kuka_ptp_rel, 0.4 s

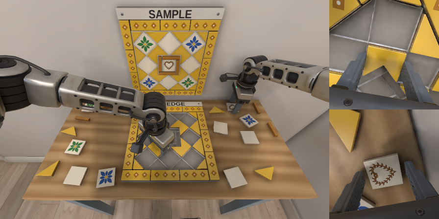R joints 76 37 -98 54 -89 70 117, 556 -326 18, 0 0 -100, 98 -18 0, 62. L joints 81 17 -109 103 -104 71 44, 356 19 30, 0 0 -100, 72 69 0, 54. Torso joints 412. Base. Head -1 49. Camera 118 -2 502, 66 -1 -75, -2 -100 0

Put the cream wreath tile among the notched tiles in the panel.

R: GRIP(14.0)
L: PTP_REL {A1 0.01, A2 0.01, A3 0.03, A4 -0.02, A5 0.10, A6 0.03, A7 -0.07}
L: GRIP(68.7)
